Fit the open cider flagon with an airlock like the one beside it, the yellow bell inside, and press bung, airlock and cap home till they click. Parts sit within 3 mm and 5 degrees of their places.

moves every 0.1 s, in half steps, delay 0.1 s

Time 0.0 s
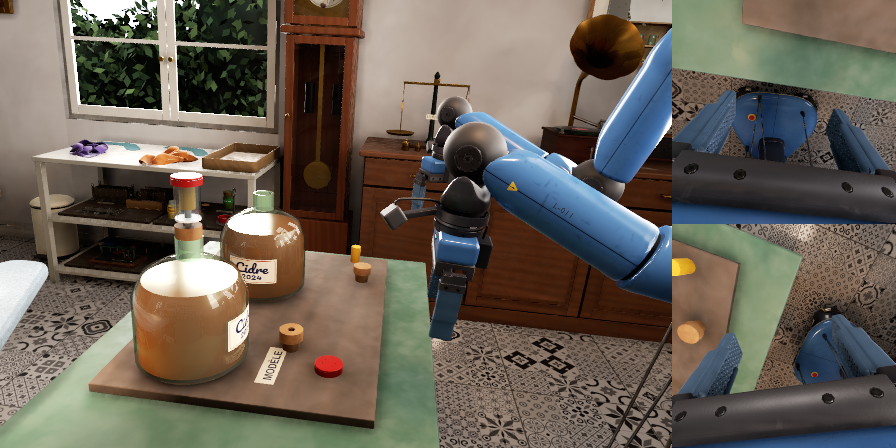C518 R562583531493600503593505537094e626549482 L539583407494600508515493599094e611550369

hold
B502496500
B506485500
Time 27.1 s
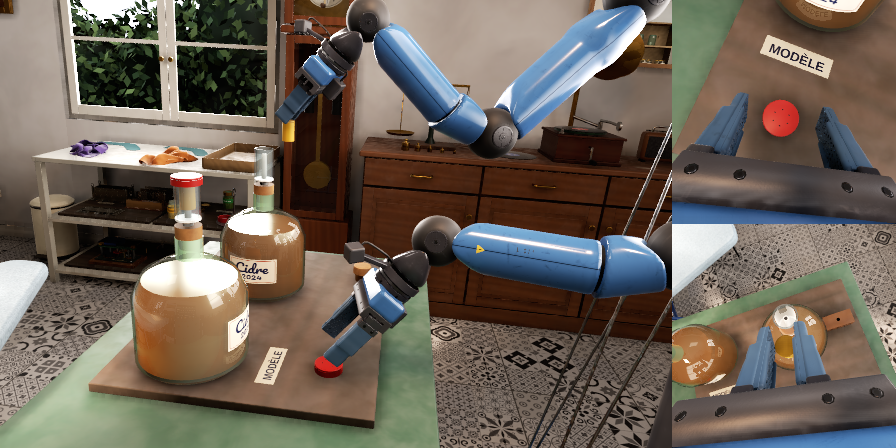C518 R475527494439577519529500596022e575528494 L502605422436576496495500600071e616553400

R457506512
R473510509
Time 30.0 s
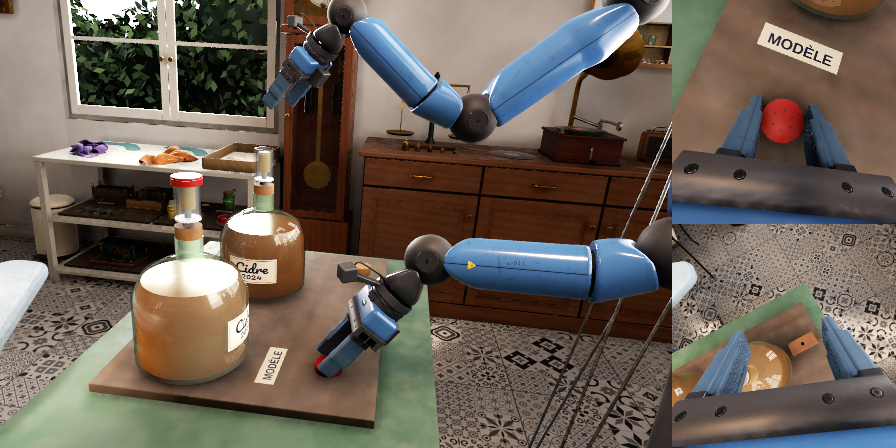C518 R471523528443577530547500588075e570523506 L500613422436577497495500600043e613553401

R501484575500512500500 L500500500500500500490
R501488553501508502500 L500496500
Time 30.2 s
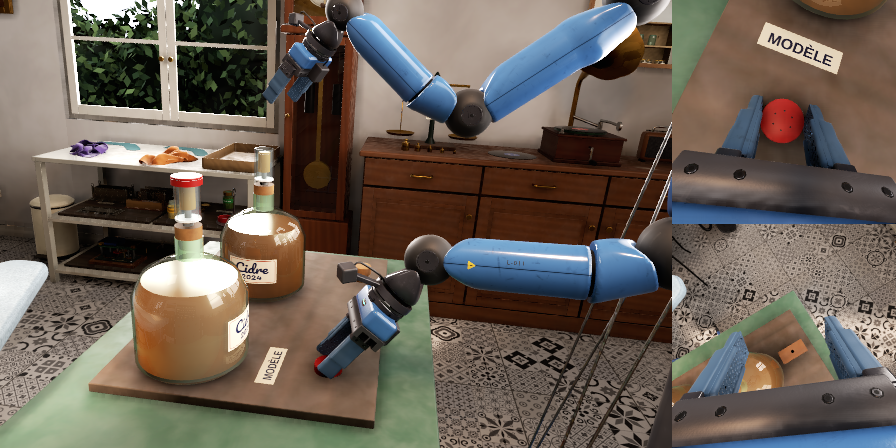C518 R470521538445577533551500586080e569521511 L500613422436577497495500600043e613553401

R501494526503504501500 L501478502
R501498506502502499500 L501456506
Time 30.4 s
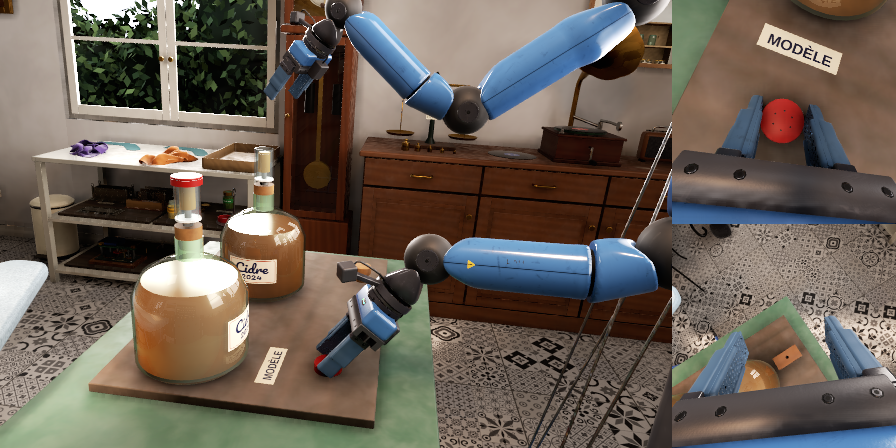C518 R470520543445576534553500585080e568520513 L500612422436577497495500600043e613553401

L495436522500502500500
L490424540500506500500
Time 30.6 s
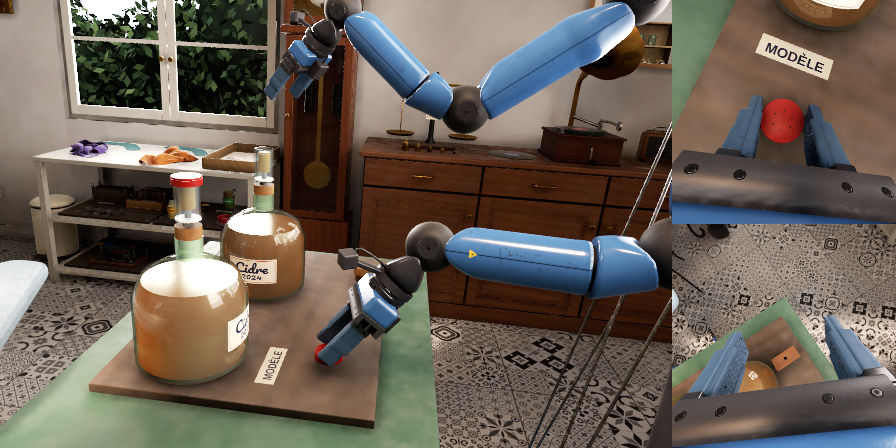C518 R470520543446576535554500584080e568520513 L500607423436577497495500600043e614553401

L487422555500508500500
L486424562500510500500
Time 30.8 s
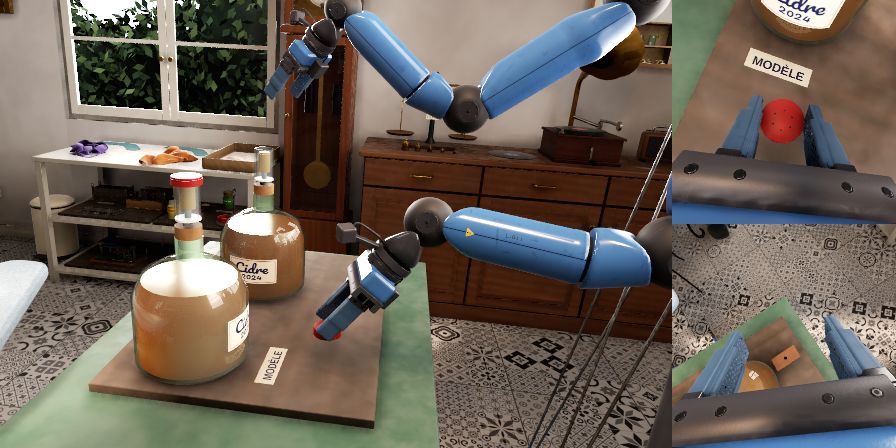C518 R470520542446576535554500584080e568520513 L499598428436577499498500600043e613553401

L485424565500510500500
L484426568500510500500
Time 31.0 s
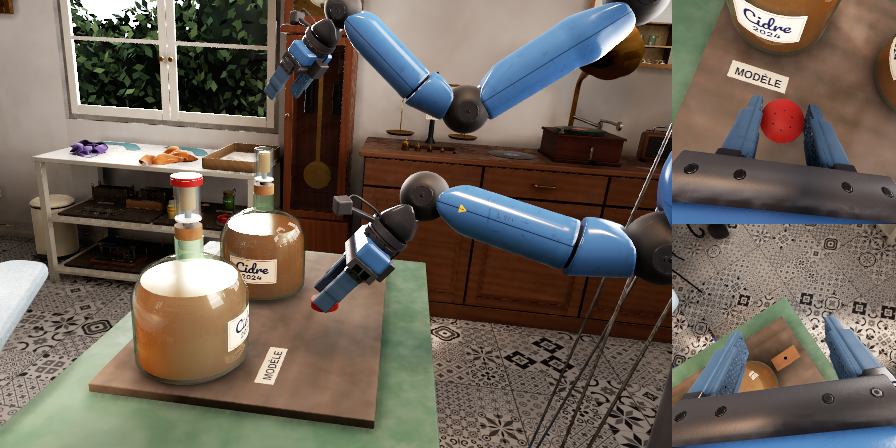C518 R470520543446576535554500584080e568520513 L497589435436577501501500600043e610552403

L485428570500510500500
L485428570500510500500
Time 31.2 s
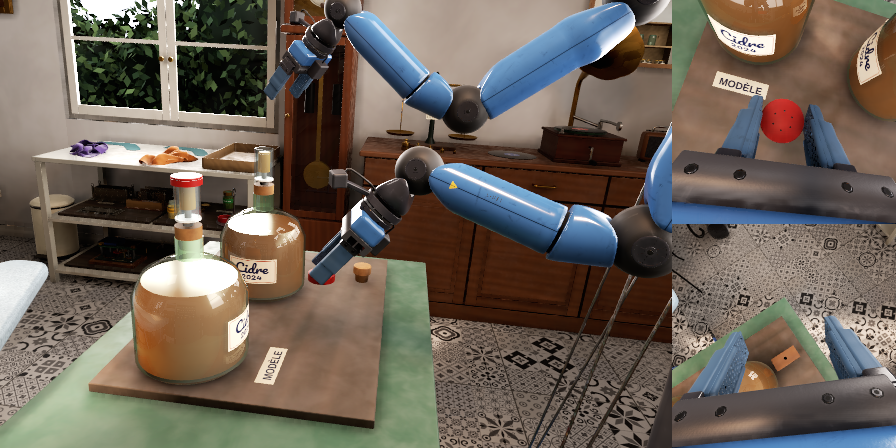C518 R470520543446576535554500584080e568520513 L496581443436577503505500600043e605551406

L485430570500510500500
L483430570500510500500
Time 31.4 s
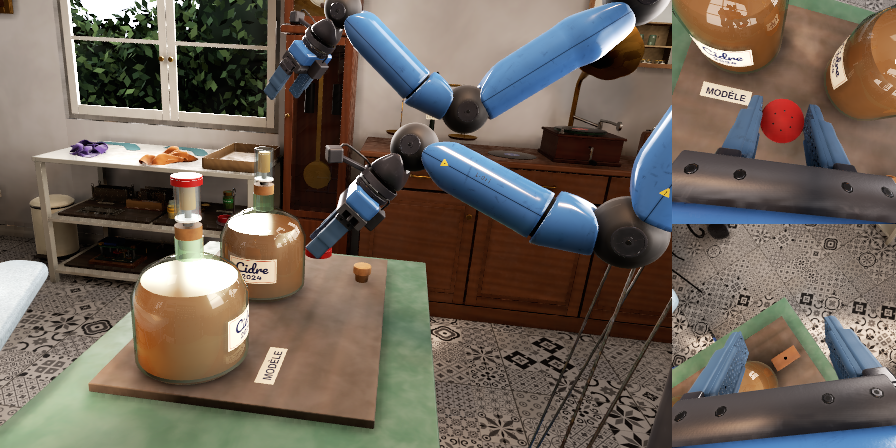C518 R470520543446576535554500584080e568520513 L494573451436577506509500600043e601549410

L481430571500510500500
L481432571500512500500
